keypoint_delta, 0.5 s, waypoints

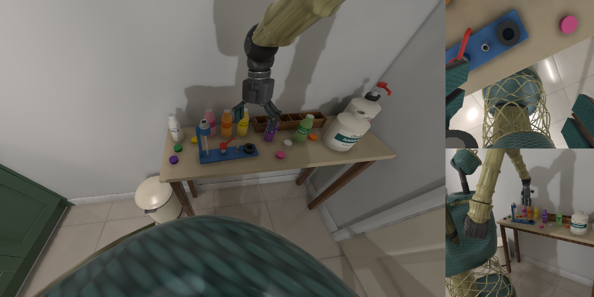R 112 333 409, 6 98 -17, 81 -15 -56, 112. Base. Camera 536, 0 75 66, 100 0 0

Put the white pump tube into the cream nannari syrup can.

R334410482497486556472523520 B500500500
